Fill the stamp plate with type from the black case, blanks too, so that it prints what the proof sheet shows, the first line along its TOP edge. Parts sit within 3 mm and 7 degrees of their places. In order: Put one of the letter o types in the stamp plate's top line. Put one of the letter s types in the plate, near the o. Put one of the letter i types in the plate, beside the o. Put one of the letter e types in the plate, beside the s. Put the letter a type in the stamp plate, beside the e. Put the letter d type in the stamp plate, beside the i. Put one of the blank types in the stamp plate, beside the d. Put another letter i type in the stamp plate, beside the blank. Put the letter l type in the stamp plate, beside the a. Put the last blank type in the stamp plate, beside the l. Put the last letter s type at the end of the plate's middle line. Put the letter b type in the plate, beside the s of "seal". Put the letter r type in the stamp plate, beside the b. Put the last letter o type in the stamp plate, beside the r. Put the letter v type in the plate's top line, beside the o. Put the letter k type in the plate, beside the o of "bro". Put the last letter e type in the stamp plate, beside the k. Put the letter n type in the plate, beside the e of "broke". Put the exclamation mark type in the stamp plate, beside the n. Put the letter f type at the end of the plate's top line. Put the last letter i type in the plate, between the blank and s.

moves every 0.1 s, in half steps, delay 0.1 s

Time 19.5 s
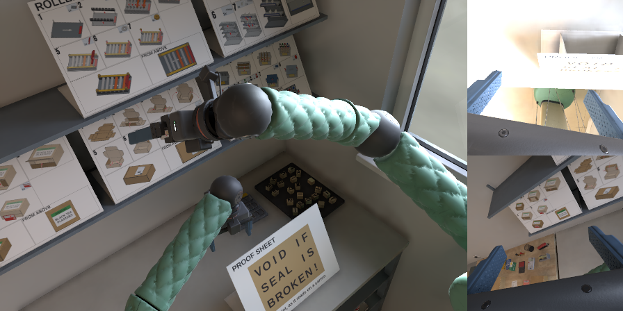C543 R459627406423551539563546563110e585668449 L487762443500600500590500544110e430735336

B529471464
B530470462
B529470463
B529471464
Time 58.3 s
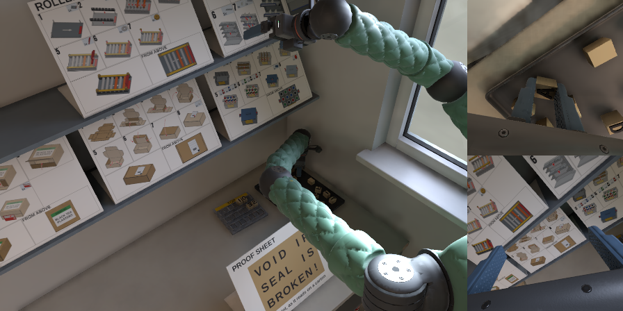C543 R513627496438551560578546542110e645667499 L559858606500600500487500401025e525756492

L501458498e515492510
L499448494e509484508
L493442485500496500500e493482500
L479446471500492500500e474484489
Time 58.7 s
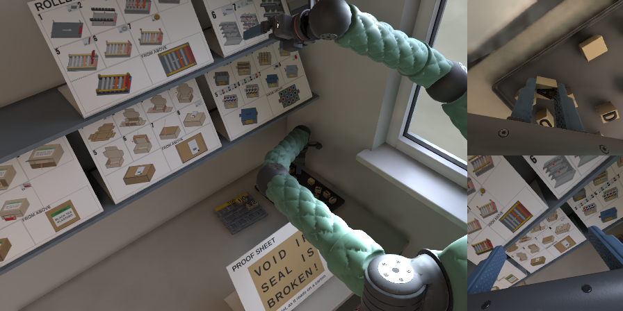C543 R513628496438551560578546542110e645667499 L559852606500600501487501401025e522751491

L455456449500484500500e448484473
L437468429498476499500e429486455
L418482411498470499500e415492441
L408492402498468499500e412496431
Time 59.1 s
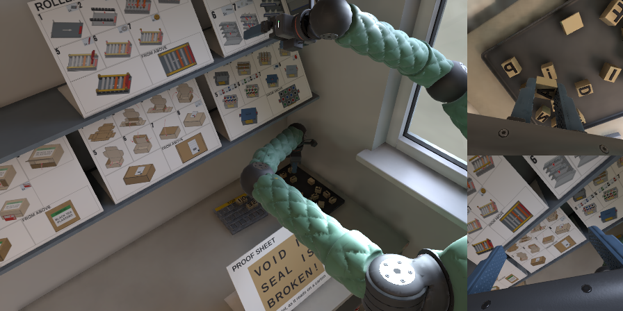C543 R513627495438551560578546542110e645667499 L550843596500600501499501400025e506744483

L400498399498466499500e413498425
L397498399497466500500e420500422
L395500405499466502500e426502417
L390504406500464500500e430502415
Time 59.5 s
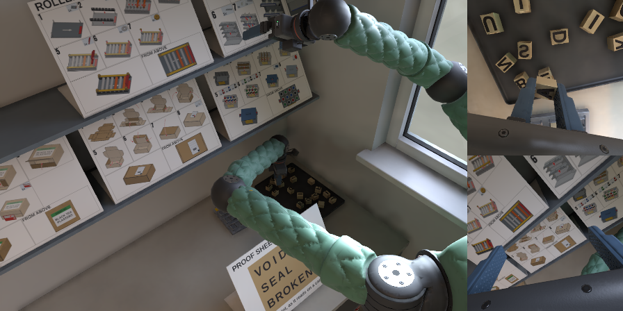C543 R513628495438551560578546542110e645668499 L529842575500600500523500403025e485740465

L390510413498466499500e441506420
L393512423498468499500e453508431
L413512442499474502500
L434512459499480502500
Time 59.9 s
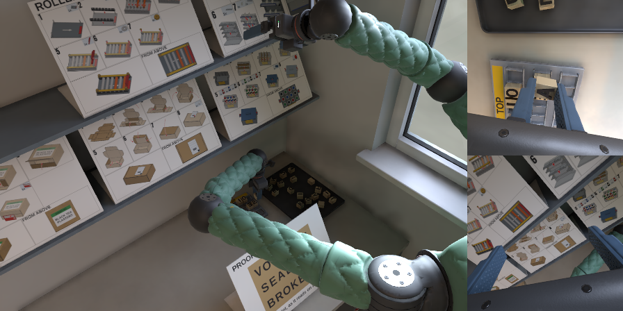C543 R513627495438551560578546542110e646668499 L506845557501600500547500411025e470739445

L463508477
L484506489500496500500
L496502495
hold
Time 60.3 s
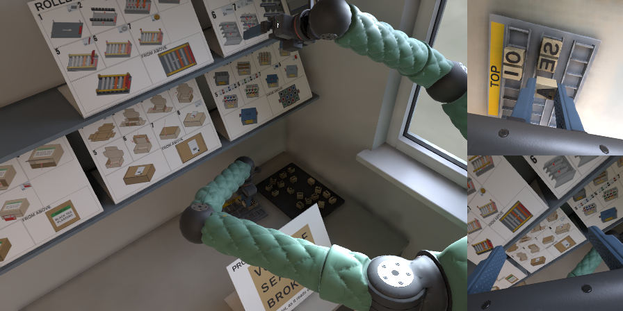C543 R513627496438551560578546542110e646668500 L495848551500600500555500416025e466740439

hold
hold
L503506500500498500500
L503518502
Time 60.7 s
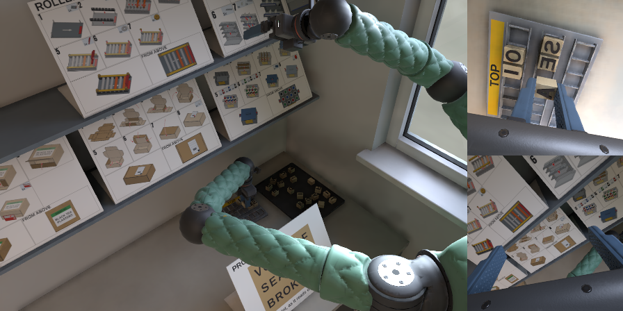C543 R513627496438551560578546542110e646668499 L495848551500600500555500416025e466740438

L503524502
L503524500
L502520497e513516519
L502516497502500501500e514512522
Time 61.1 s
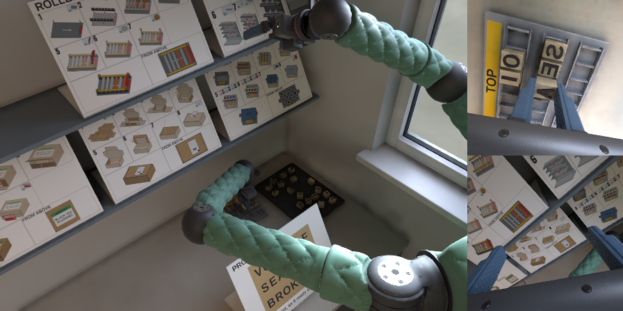C543 R513627496438551560578546542110e646668499 L495853552500600500556500417025e467743440

L501506498e512512518
L502504497500500500511
hold
hold
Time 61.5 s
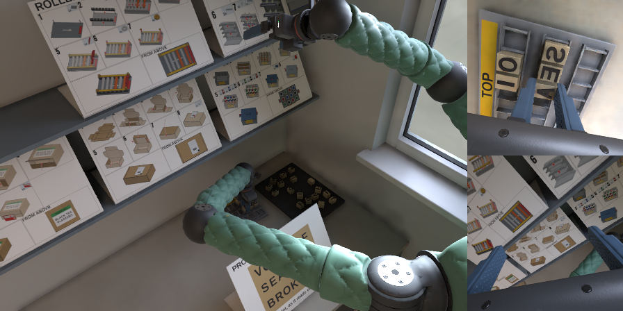C543 R513627496438551560578546542110e646668499 L495856552500600500556500417025e467743441

hold
hold
hold
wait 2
L501488498
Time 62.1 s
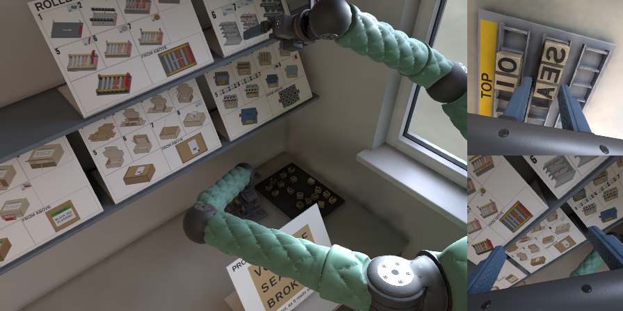C543 R513627496438551560578546542110e646668499 L495856552500600500556500417036e467743441

L504478498
L508464499
L514454500
L535450510
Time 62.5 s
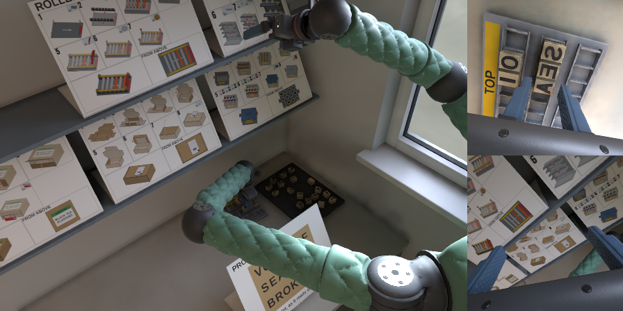C543 R513627496438551560578546542110e646668499 L496851552500600500556500417036e467742440

L560452520
L588462534e537496560
L608474548e551502577
L620488559e565510592
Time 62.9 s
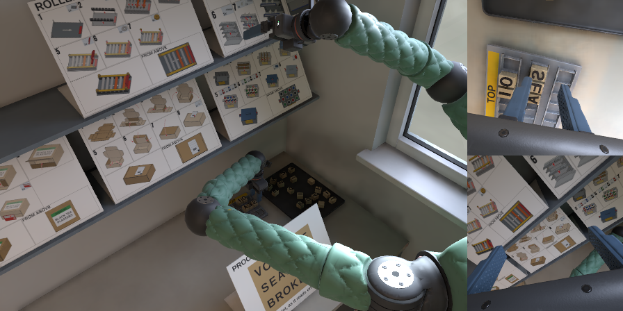C543 R513627495438551560578546542110e646668499 L510843558500600500556500417036e469739445

L622504563
L615514563
L611518561e585534588
L589520547e576532573
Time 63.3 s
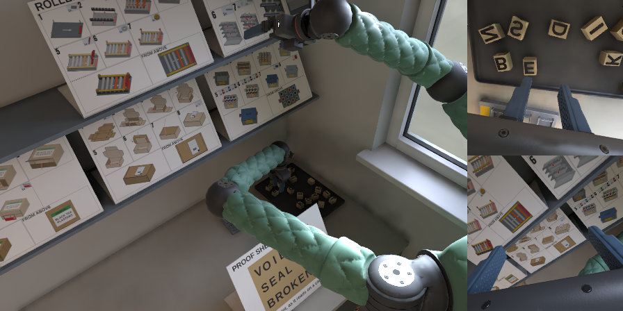C543 R513627496438551560578546542110e646668499 L535845572500600500556500417036e483741462

L568522535502502501500e565530557
L539518517
L523510509
hold
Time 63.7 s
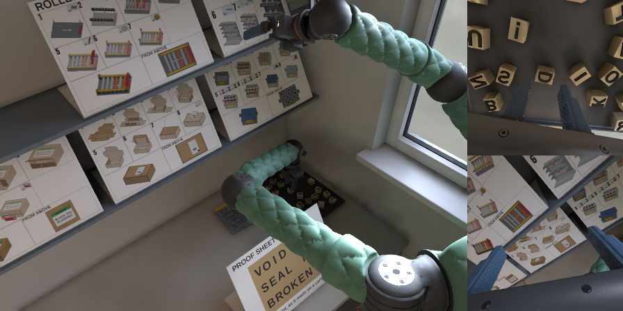C543 R513628496438551560578546542110e645668499 L547850578500600500555500416036e494745473

hold
hold
hold
L504510501
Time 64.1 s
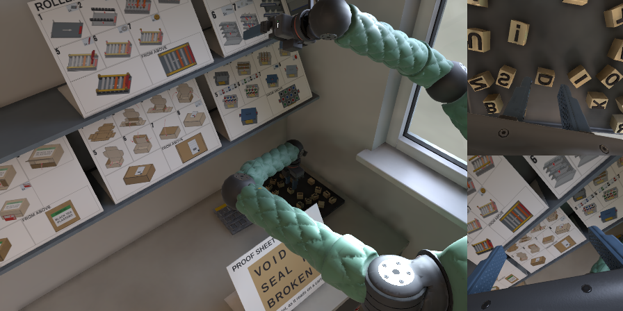C543 R513627496438551560578546542110e645668499 L547850579500600500555500416036e495745474

L504524501
L504530498
L501528498
L501520498
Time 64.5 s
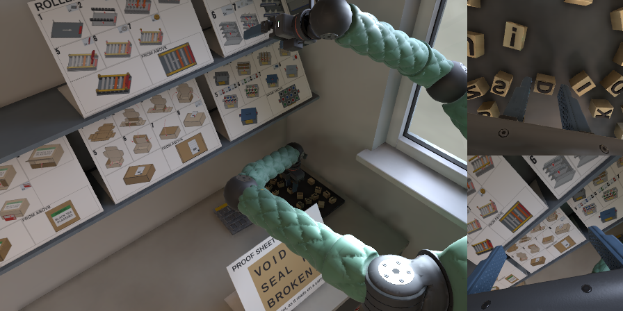C543 R513627496438551560578546542110e645668499 L548856579500600500555500416036e496748474

L501508498500500500464
L502502497
hold
hold
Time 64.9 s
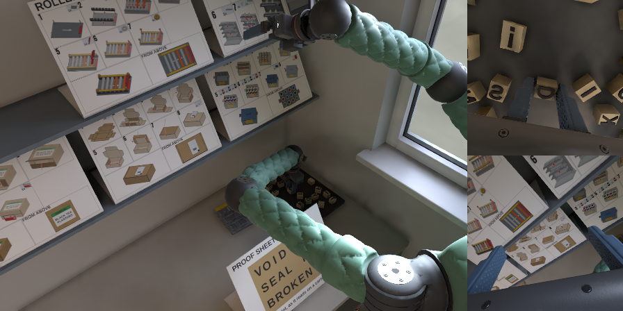C543 R513627496438551560578546542110e645668499 L547859579500600500555500416025e497750474

hold
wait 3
L502486497
L502474497
L501460498e505488506
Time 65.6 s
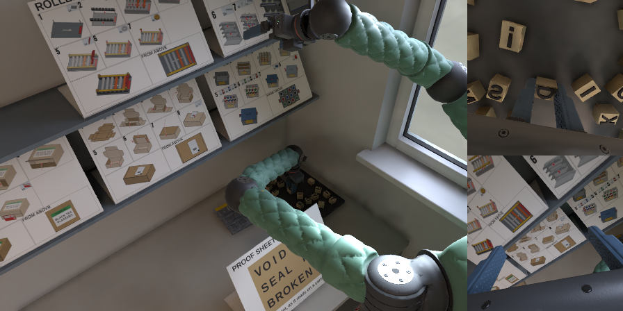C543 R513628496438551560578546542110e645668499 L548858579500600500555500416025e497750474

L500450497
L489444492
L473446483
L443454473
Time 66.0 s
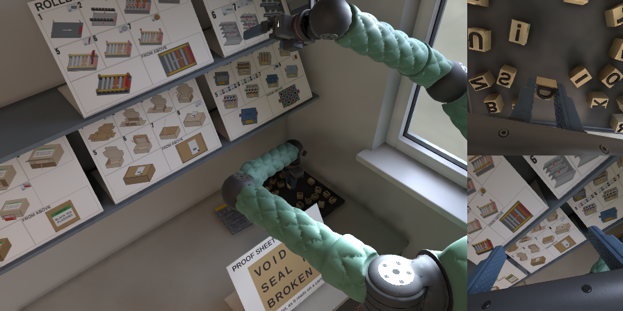C543 R513627496438551560578546542110e645668499 L546849578500600500555500416025e494745473

L417470462e460490463
L394484453e452492450
L379490450e450500443
L369500450e452508440
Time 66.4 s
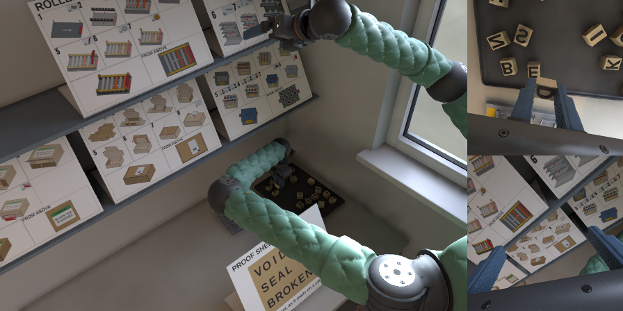C543 R513627495438551560578546542110e645667499 L530842571500600500555500416025e483740462

L374502456e462510447
L371506461e469512454
L384510468e480514469
L402512476e489518478
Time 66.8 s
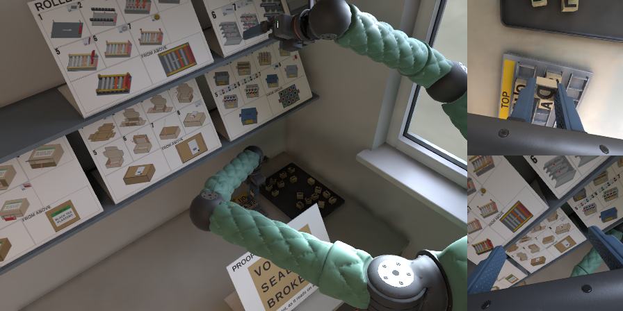C543 R513627495438551560578546542110e646668499 L502844562500600500555500416025e471739448

L425512482e497518491
L456510489
L479506492
hold
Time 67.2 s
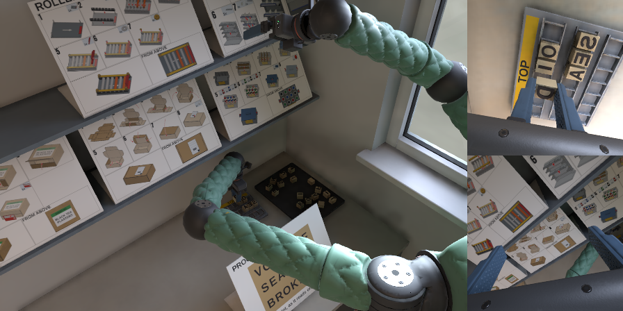C543 R513628496438551560578546542110e646668499 L485847558500600500555500416025e468741442

hold
hold
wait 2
L503496500
hold
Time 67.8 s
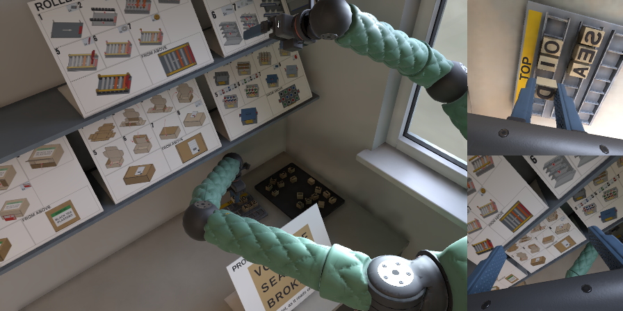C543 R513627496438551560578546542110e646668499 L484848558500600500555500416025e468741442

hold
hold
L503506500500498500500
L503518500
L503526500
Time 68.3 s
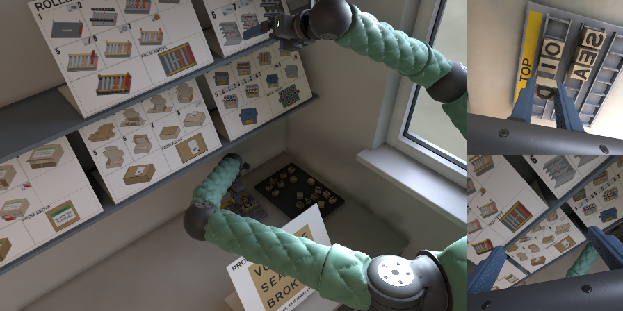C543 R513627495438551560578546542110e646668499 L484849559500600500556500417025e468741442

L501526498
L502522497
L502516497
L501508498
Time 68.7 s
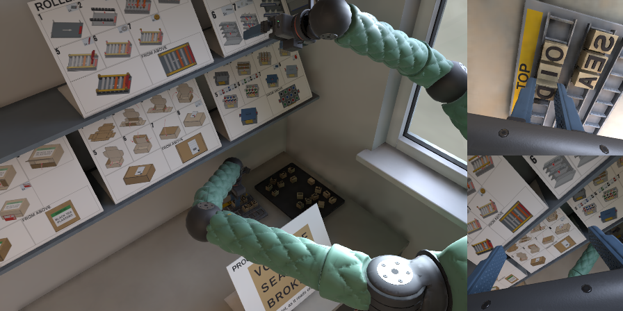C543 R513628496438551560578546542110e646668499 L484855559500600500556500417025e469745443

L502502497500500500511
L504498498
hold
hold
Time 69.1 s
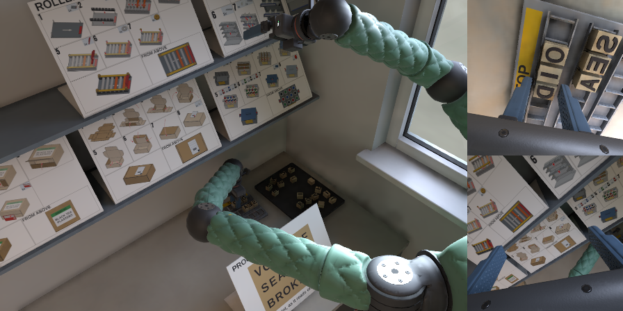C543 R513627495438551560578546542110e646668499 L484856559500600500556500417036e470746444

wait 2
L501488498
L502478497
L507464497e506492509
L516454499502498501500e505486511
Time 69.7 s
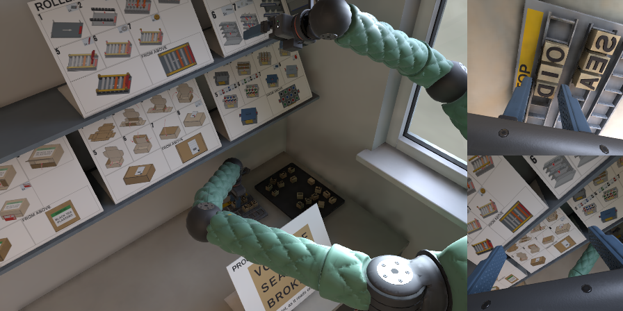C543 R513628496438551560578546542110e646668499 L484855559500600500556500417036e469745443

L536448498502492501500e507486517
L558452497499488502500
L586460496500482500500
L608474495500478500500
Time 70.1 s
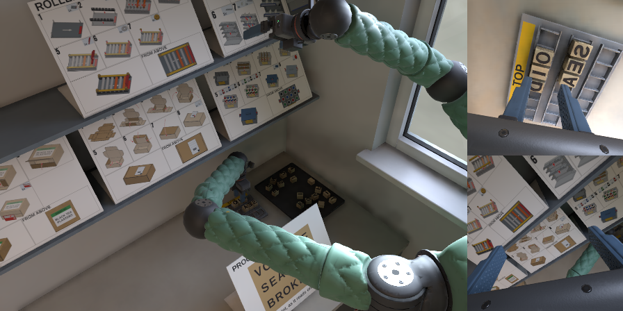C543 R513627495438551560578546542110e646668499 L491845559500600500560501420036e468739443

L620484496498474499500e528504544
L629492497498472499500e533502550
L629496497500474500500e537510552
L630498495500474500500e539518552
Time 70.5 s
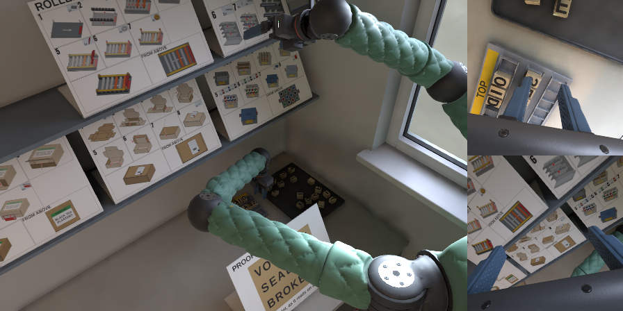C543 R513627496438551560578546542110e646668499 L515842558500600500574500432036e472738448

L631498494500472500500e543518554
L628498494500472500500e546512556
L627500496500474500500e553520561
L624506496500474500500e557524562
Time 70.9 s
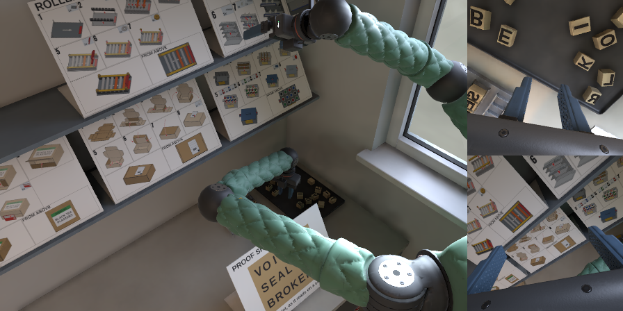C543 R513628496438551560578546542110e646668499 L542843557499600500586501449036e479739458

L623516495500474500500e558530557
L614520497501476498500e560530557
L593522496501480498500e553528547
L571522496500486500500
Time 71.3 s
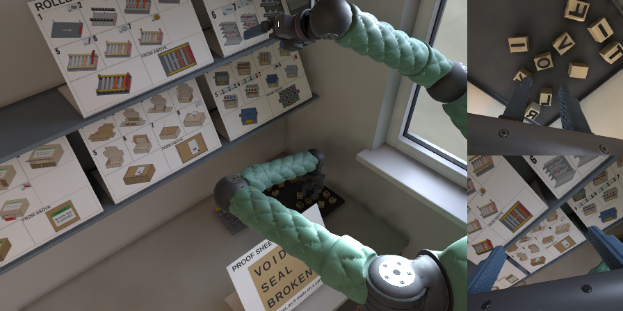C543 R513627496438551560578546542110e645668499 L568846557499600500594501466036e490743470

L545518495500492500500
L524510497500496500500
L508502499
hold
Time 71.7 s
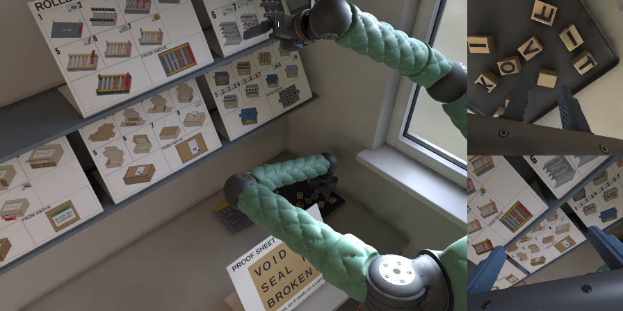C543 R513627496438551560578546542110e645668499 L578850557499600500596501473036e496746474

hold
hold
hold
hold
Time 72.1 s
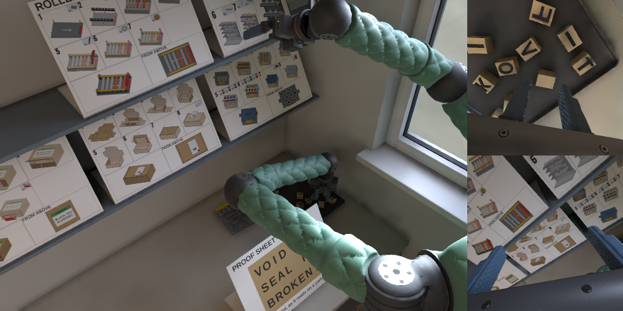C543 R513627496438551560578546542110e645668499 L579851557499600500596501473036e496746475

L500498497
hold
hold
hold
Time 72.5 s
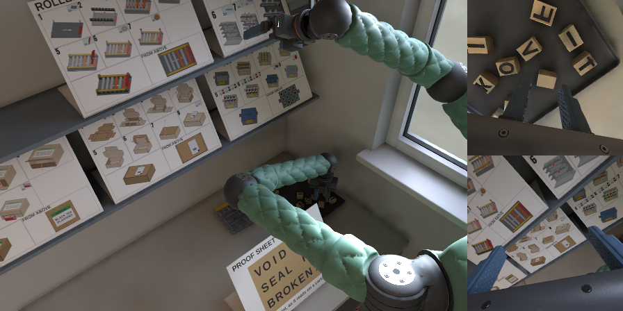C543 R513627496438551560578546542110e645668499 L578851557499600500596500473036e496746474

hold
L504508498500498500500
L507522497
L505528496
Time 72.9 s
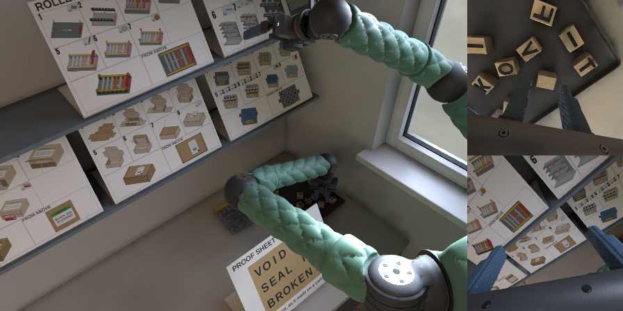C543 R513627496438551560578546542110e645668499 L578853557500600500596500474036e496747475

L504526498
L502518497
L502510497500500500464
hold
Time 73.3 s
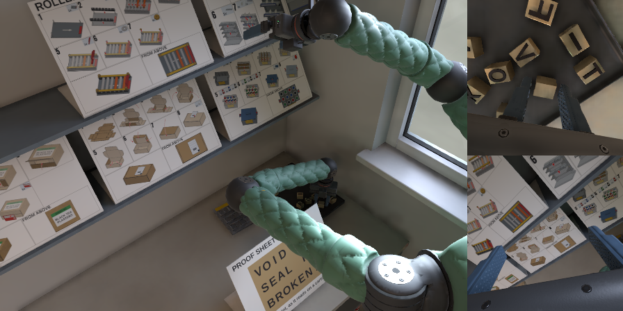C543 R513627496438551560578546542110e645668499 L579858557500600500596500474036e497750475

hold
hold
hold
hold
L503488500e505500503
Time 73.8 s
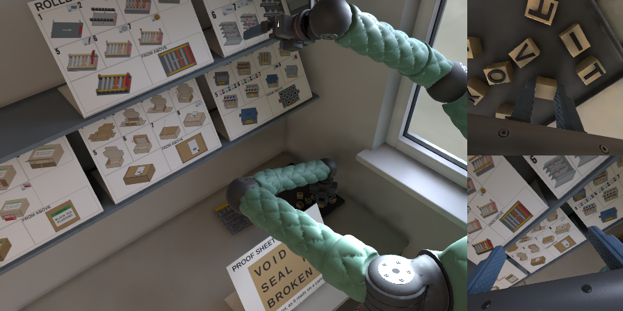C543 R513627496438551560578546542110e645668499 L579858557500600500596500474025e497751475

L501476498e504492505
L501460498e499486502
L500450497e496484499
L485446497500504500500e489480495
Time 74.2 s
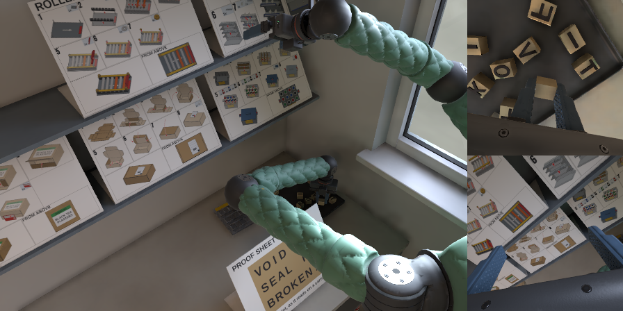C543 R513627496438551560578546542110e645668499 L579853557500600500596500474025e497748475

L468448497500508500500
L436456497500512500500
L407468496500518500500
L380482497500524500500e453494452
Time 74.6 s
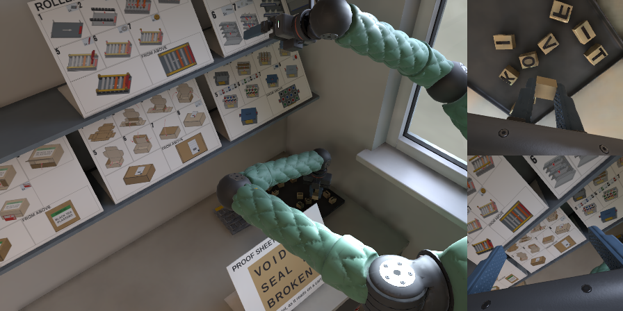C543 R513627495438551560578546542110e645668499 L568844556500600500594500467025e491742470

L369492496500528500500e454490451
L360496495499530502500e457494450
L361496496499530502500e461504451
L359496497502530501500e462504449
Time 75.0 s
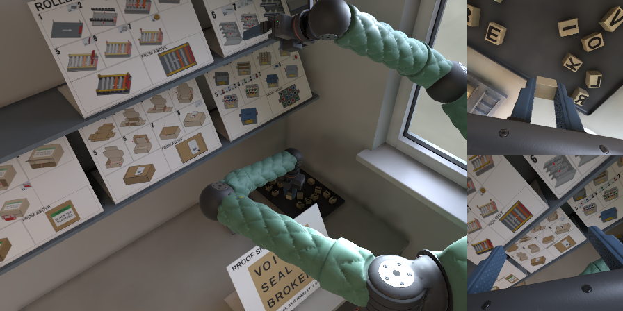C543 R513628495438551560578546542110e645668499 L540842556500600500585500448025e479739458

L360498495502530501500e469508457
L360500495499530502500e476510461
L360502495499528502500e481510467
L364506496502528501500e486512475
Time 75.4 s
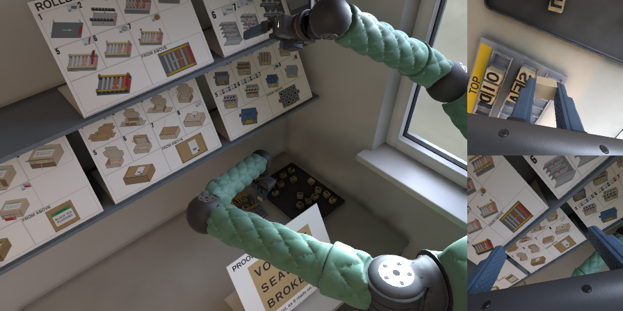C543 R513627495438551560578546542110e646668499 L509843555500600499572499430025e470739446

L373510497502526501500e494516488
L395512497500522500500e501518498
L423510498502516501500
L456510496500510503500
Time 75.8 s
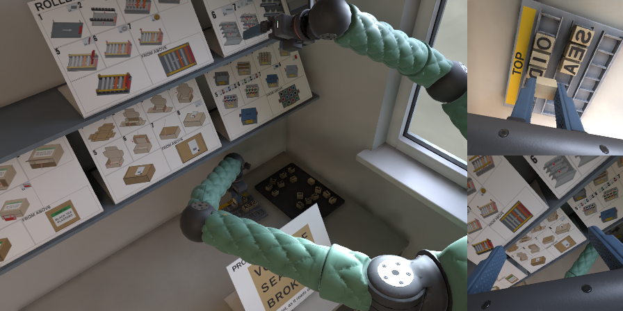C543 R513627496438551560578546542110e646668499 L483846555501600500558499419025e466739439

L482504497
L496498499500502500500
hold
L502496497
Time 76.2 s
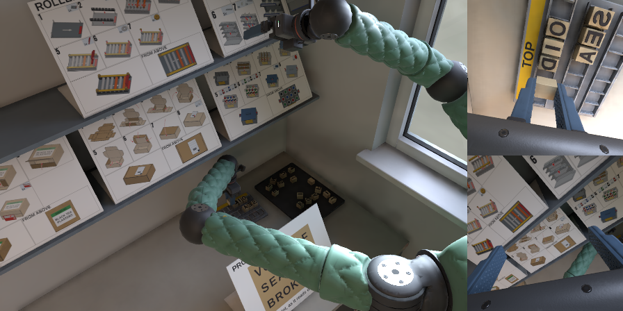C543 R513627496438551560578546542110e646668500 L479848555500600500555500417025e466740438

hold
L502498497
L503508500
L503518500
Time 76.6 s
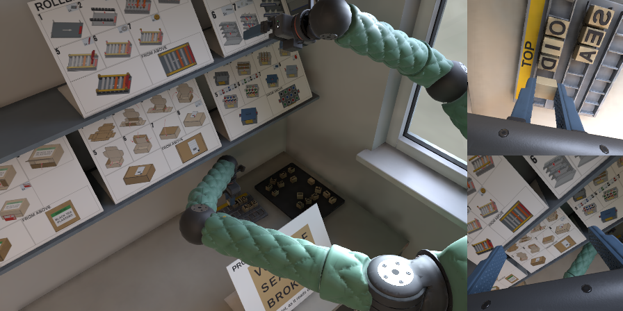C543 R513627495438551560578546542110e646668499 L478848555500600500555500417025e466741438

L503524500
L501526498
L502522497
L502514497
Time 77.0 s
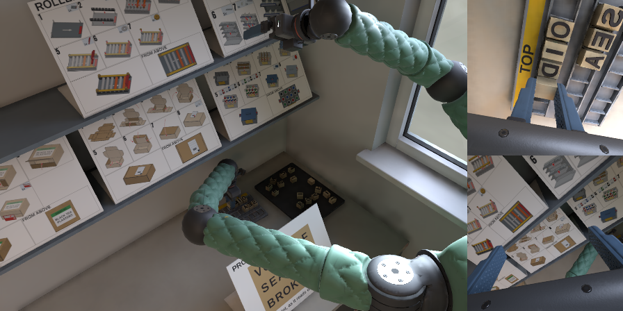C543 R513627496438551560578546542110e646668500 L479854555500600500555500417025e467744440

L504508498
L502504497500500500511
hold
L502498497
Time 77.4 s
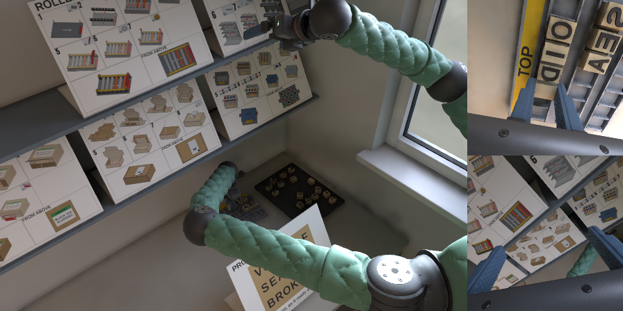C543 R513627496438551560578546542110e646668499 L479856555501600500555500417030e467745440

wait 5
L503494500
hold
L504494498
hold
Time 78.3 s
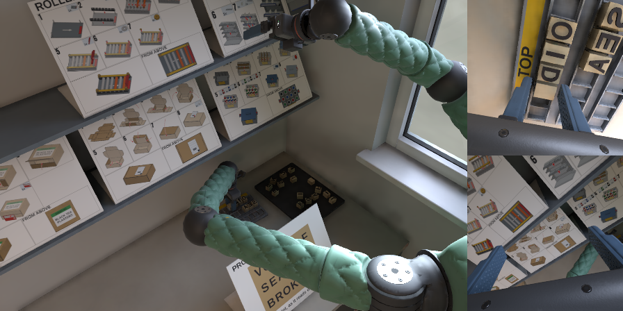C543 R513627496438551560578546542110e646668499 L479856555501600500555500417036e468745440

hold
L501488498
L504478498e509498516
L508464499500498503500
L514454500500496503500
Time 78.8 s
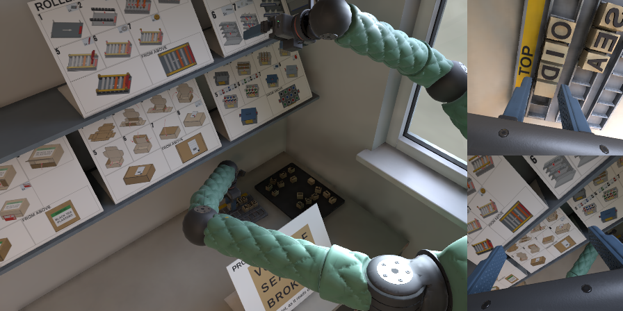C543 R513627496438551560578546542110e646668499 L479855555501600500555500417036e467744440

L532450503500490500500
L556452507500482500500
L583460514500472500500e523494540
L607472518500464500500e531498551
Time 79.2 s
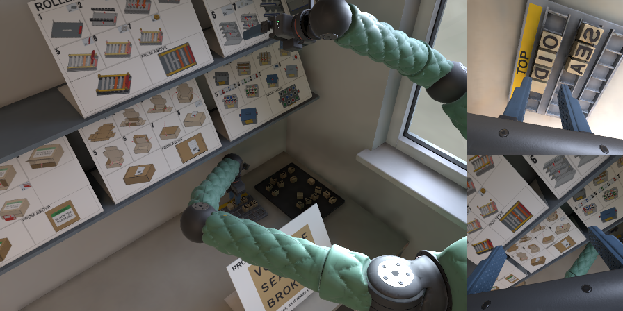C543 R513627495438551560578546542110e646668499 L485846556500600500562501421036e467740440

L617484521500462500500e536506557
L620494520500460500500e541514560
L626496522498458499500e548514568
L621498519498460499500e549516563
